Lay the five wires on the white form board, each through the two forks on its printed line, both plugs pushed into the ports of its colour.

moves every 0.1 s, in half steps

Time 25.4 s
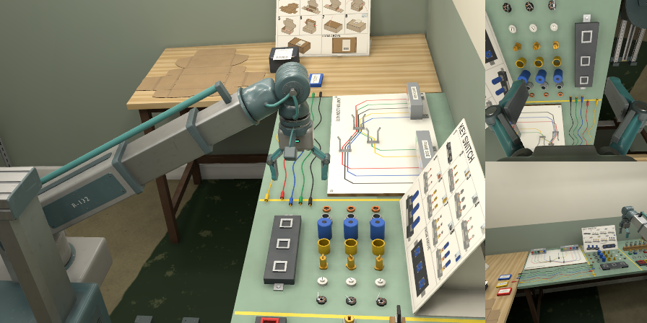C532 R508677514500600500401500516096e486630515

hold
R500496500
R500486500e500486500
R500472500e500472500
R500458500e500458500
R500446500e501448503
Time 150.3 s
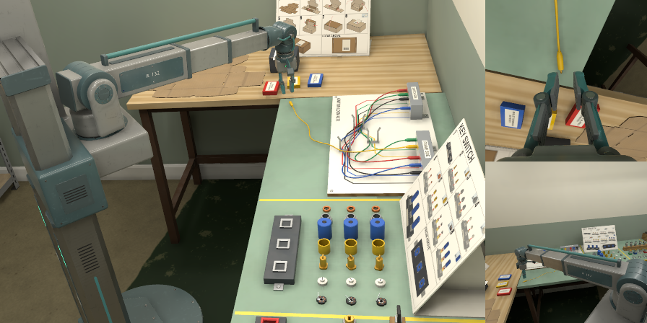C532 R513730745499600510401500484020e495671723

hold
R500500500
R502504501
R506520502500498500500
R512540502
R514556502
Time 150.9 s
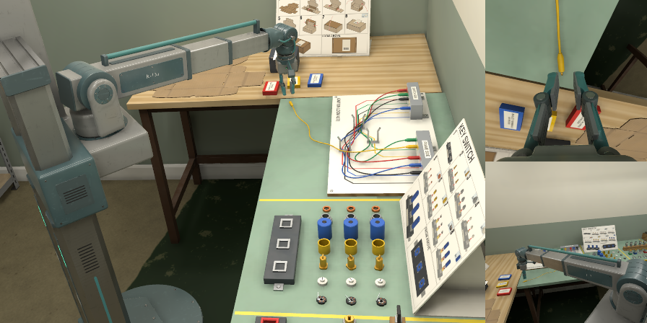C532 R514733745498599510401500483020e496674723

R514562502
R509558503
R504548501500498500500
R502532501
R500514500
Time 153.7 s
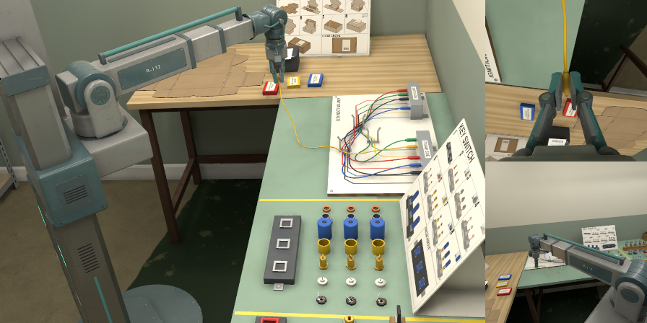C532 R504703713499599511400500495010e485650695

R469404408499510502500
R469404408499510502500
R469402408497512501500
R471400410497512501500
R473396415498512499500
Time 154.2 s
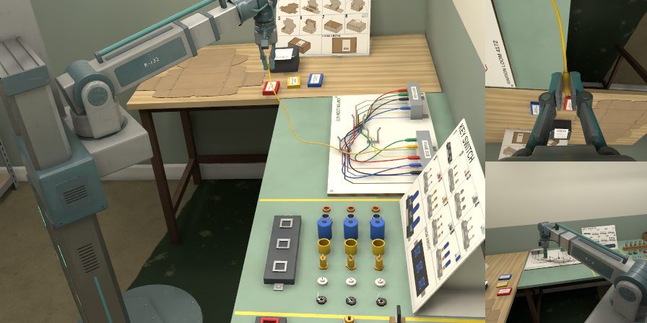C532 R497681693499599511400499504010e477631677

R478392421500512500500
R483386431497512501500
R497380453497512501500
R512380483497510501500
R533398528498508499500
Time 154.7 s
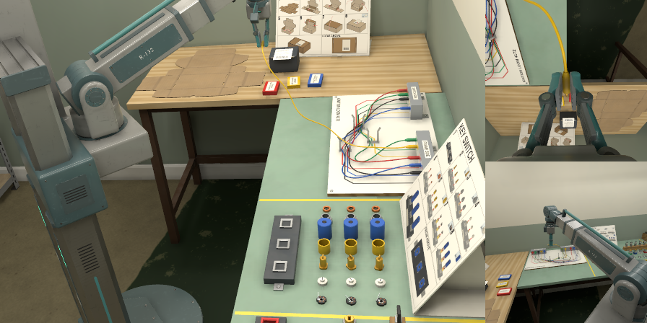C532 R495656682500600510401499513010e473610667

R548424571496504499500
R559454602496500499500
R562476617496498499500
R564490620498496499500
R563498622
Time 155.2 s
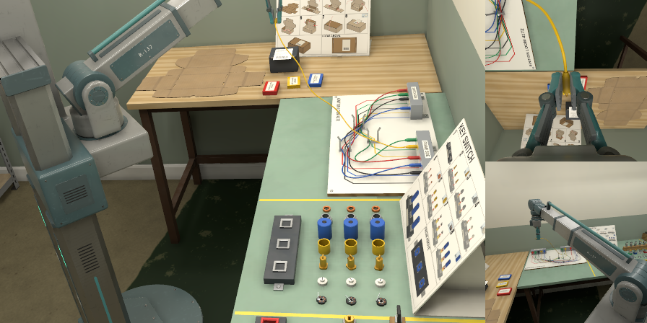C532 R508648704501600507401500512010e486600686

R564504620
R564506620503498499500
R564510618504500499500
R565516616506502500500
R568524613509506503500
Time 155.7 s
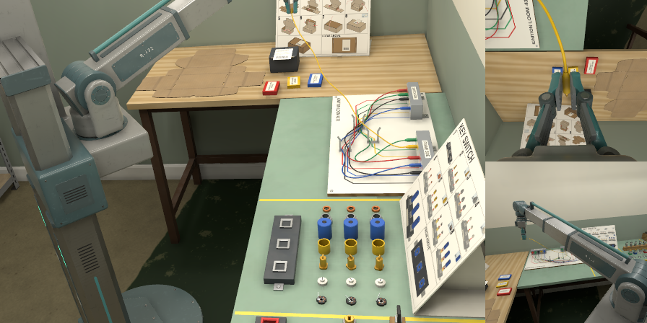C532 R523650731501600509401499512010e502600710

R569534609513508504500
R573550600520514504500
R571564593522520505500
R564578586520528504500
R555586581513532504500
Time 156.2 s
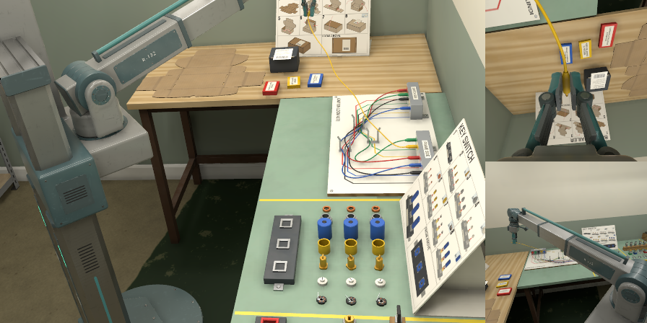C532 R539663752499598522404493526010e518611724

R540594570501538503500
R529598560491540501500
R524602548485544501500
R527604540485546501500
R531606535489546503500
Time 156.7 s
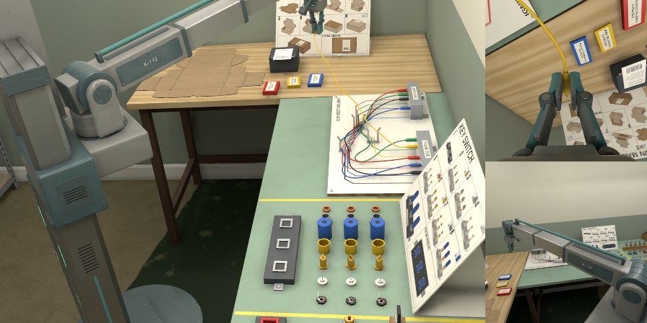C532 R546685764503599515417495556010e524629739

R533606528491546503500
R541602516491546503500
R548598501491546503500
R559594480493546502500
R571588458496546501500
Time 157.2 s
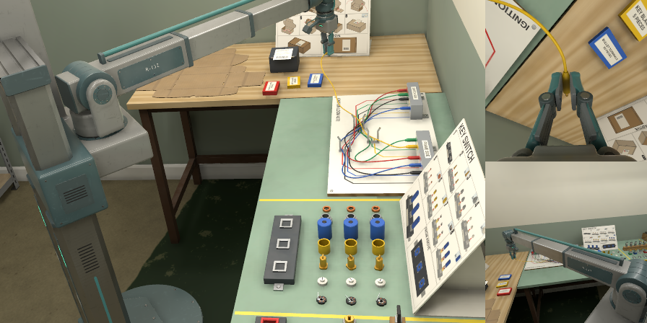C532 R557707764505600507442497581010e533649746

R579578438496542499500
R584568422496538499500
R588558411497536497500
R586550404499534497500
R586546400499534497500
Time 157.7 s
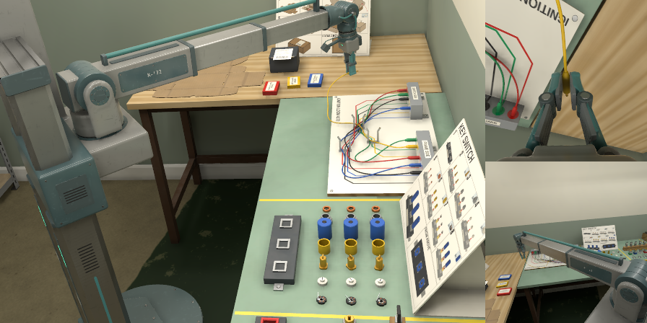C532 R575722746507600503468499595010e548663733

R584540397499534497500
R581538396499536497500
R579536393499538497500
R578532391499538497500
R578528391501538498500
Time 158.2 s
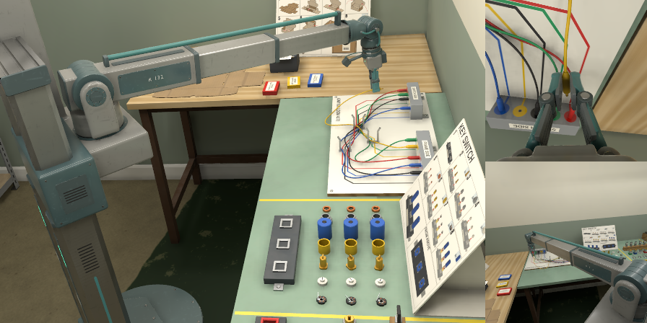C532 R593730722509600500495500600010e563670713

R572526397501536498500
R566524408501532498500
R558522426501524498500
R549520447500514500500
R531514468500508500500
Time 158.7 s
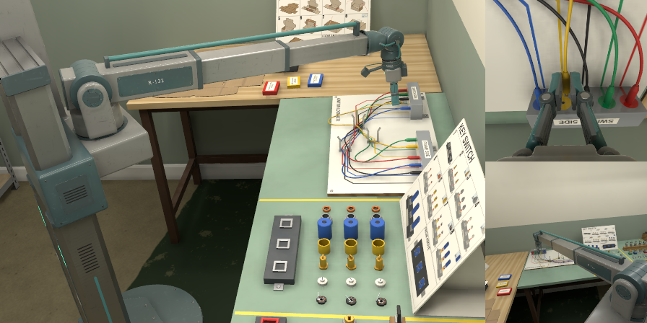C532 R606735704510600499515499599010e576675697

hold
hold
hold
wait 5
R504498499
R511496497
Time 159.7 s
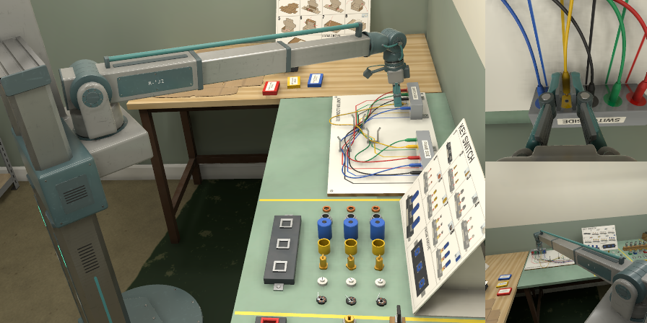C532 R607735704510600499516500599010e578676696

R518496495
R522498497
R525500495
R527500496
R531500495
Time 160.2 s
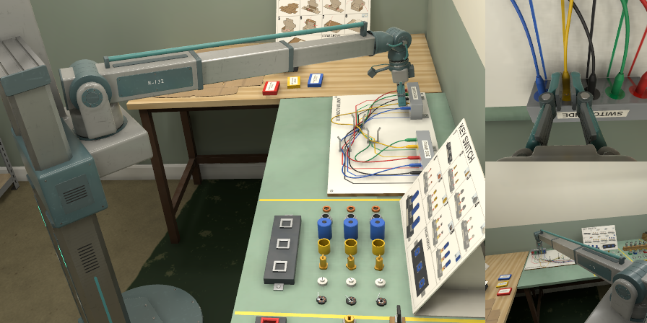C532 R610735703509600499516500599010e582676695

R530500497
R528500497
R521500499
hold
R502502501500500500500
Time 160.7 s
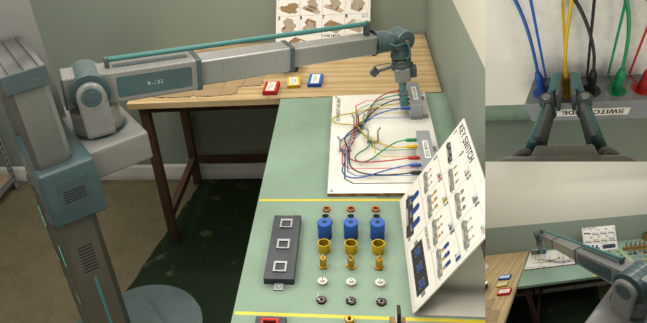C532 R611735703508600499516500599010e584676695

hold
R503502499
hold
hold
R501502498
R499502497
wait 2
R498502499500500500510
R498502499500500500509
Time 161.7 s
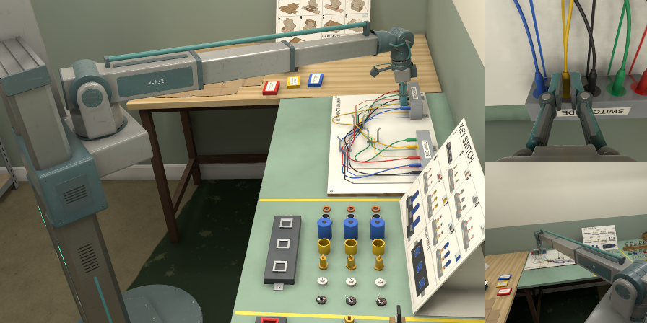C532 R611735703508600499516499599010e584675695

hold
hold
hold
hold
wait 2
R496476499500502500500
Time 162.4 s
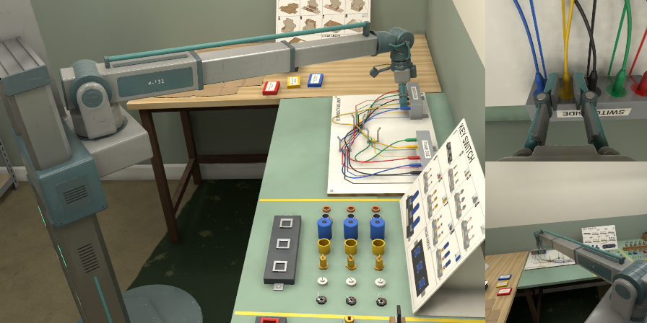C532 R611735703508600499516500599019e583676695

R489454494499506502500
R460438481499516502500
R430440464499530502540
R404446452501540503540
R394452446501544503540
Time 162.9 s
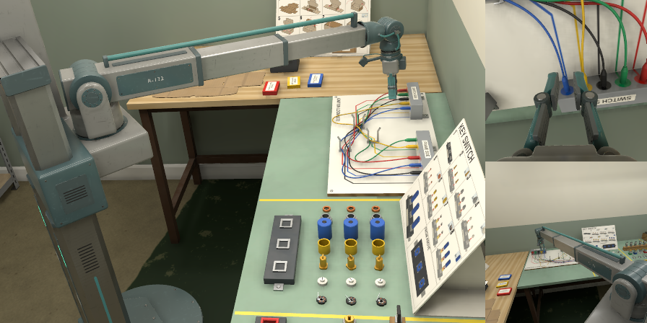C532 R601723698506600498531500595019e574665691

R391458447501544503540
R391458447501546504540
R393458448501546504540
R397460447501544504540
R413468457501536503531
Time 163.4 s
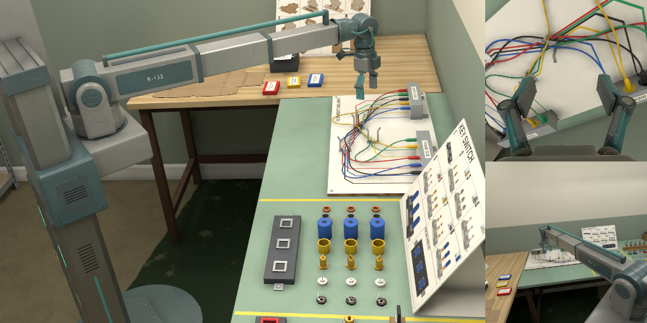C532 R577714686503600497561500579079e551657680

R435476468501526503500
R464486482499516502500
hold
R497500497500502500500
hold
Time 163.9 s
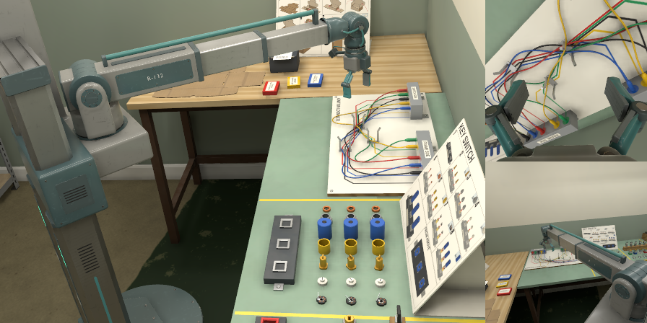C532 R568711682502600497571500571096e543654676

hold
hold
hold
hold
hold
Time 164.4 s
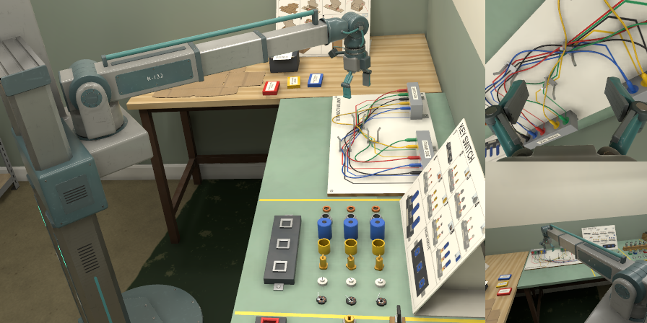C532 R568711682502600498571500571096e543654676

hold
hold
hold
hold
hold
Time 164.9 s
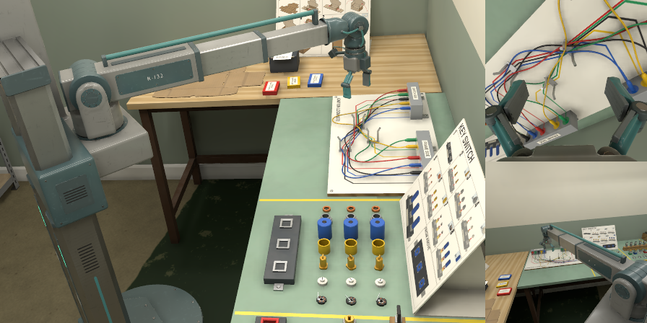C532 R568711682502600498571500571096e543654676

done
